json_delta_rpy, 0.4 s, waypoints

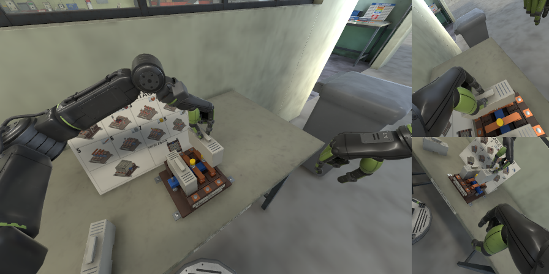R 335 -276 212, 0 0 -100, 43 90 0, 18, tips 15 24 124, 15 70 125, 6 44 74, -10 40 66, -21 39 60. L 448 43 218, -17 -15 -97, -66 75 0, 2, tips 15 -34 124, 16 -57 125, 7 -45 63, -10 -43 56, -22 -42 51. Base. Camera 104 7 535, 72 7 -70, 9 -100 0

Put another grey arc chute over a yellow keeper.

{"right": {"position": {"x": 0.2, "y": -0.3, "z": -0.2}, "rotation": {"roll": -0.1, "pitch": 0.0, "yaw": 0.0}, "thumb": {"thumb_x": 0.1, "thumb_y": -0.1, "thumb_z": 0.0}, "index": {"index_x": -0.3, "index_y": -0.8, "index_z": -0.1}, "middle": {"middle_x": -0.4, "middle_y": 0.2, "middle_z": -0.4}, "ring": {"ring_x": 0.0, "ring_y": 0.1, "ring_z": 0.0}, "little": {"little_x": 0.3, "little_y": -0.1, "little_z": 0.0}}, "left": {"position": {"x": -4.8, "y": 3.0, "z": -6.1}, "rotation": {"roll": -0.3, "pitch": 0.2, "yaw": -2.5}, "grip": 0.00, "thumb": {"thumb_x": 1.1, "thumb_y": -16.1, "thumb_z": -5.9}, "index": {"index_x": 3.0, "index_y": 16.6, "index_z": -6.5}, "middle": {"middle_x": 0.0, "middle_y": 0.0, "middle_z": -0.2}, "ring": {"ring_x": -0.1, "ring_y": -0.3, "ring_z": -0.2}, "little": {"little_x": 0.6, "little_y": 0.5, "little_z": 0.4}}}
